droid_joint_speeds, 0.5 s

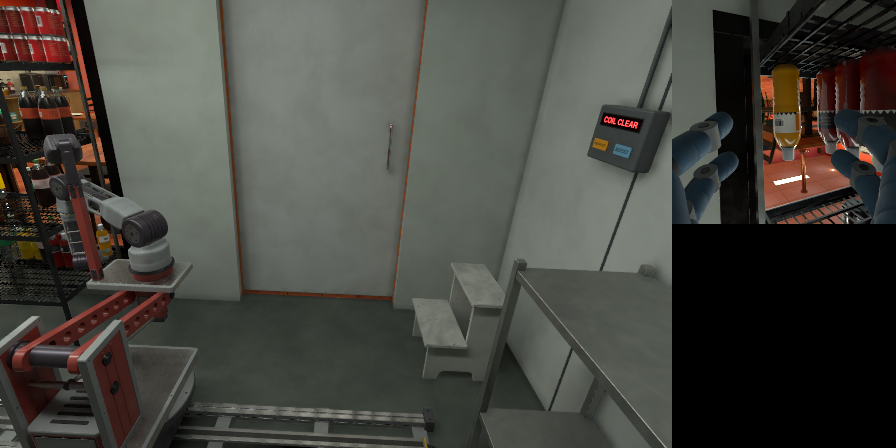R joints -69 69 112 45 -71 -89, 682 512 439, 86 38 -33, -40 92 1, 80, tips 18 -48 147, 18 48 147, -18 48 147, -18 -48 147. Torso joints 102. Base. Camera -1012 -782 1398, 92 1 -39, 3 -100 3

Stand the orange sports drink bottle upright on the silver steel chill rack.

[0.20, 0.19, -0.64, 0.06, 0.20, -0.35, 0.37, 0.000, 0.000, 0.000, 0.000, 0.000, 0.000, 0.000, 0.000, 0.000, 0.000, 0.000, 0.000, 0.000, 0.000, 0.000, 0.000]
